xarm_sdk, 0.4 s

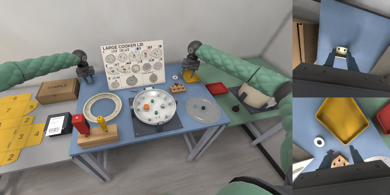R 845 -436 75, 0 0 -100, -48 -88 0, 52. L 960 273 21, 0 0 -100, 7 -100 0, 33. Base. Head -10 48. Camera 145 -15 689, 66 -11 -75, -17 -99 0
right.set_servo_cartesian([845.4, -435.6, 75.4, -180.0, 0.1, -28.7])
right.set_gripper_position(400)
left.set_servo_cartesian([959.7, 273.1, 21.1, 179.9, 0.0, 4.1])
left.set_gripper_position(253)
base.move(0.0, 0.0, 0.0)
head.move(-9.7, 47.6)

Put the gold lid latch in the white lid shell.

right.set_servo_cartesian([845.2, -435.5, 75.5, -180.0, 0.1, -28.7])
left.set_servo_cartesian([917.9, 241.1, 79.7, 179.9, -0.1, 4.1])
left.set_gripper_position(178)
base.move(0.1, -0.1, 0.0)
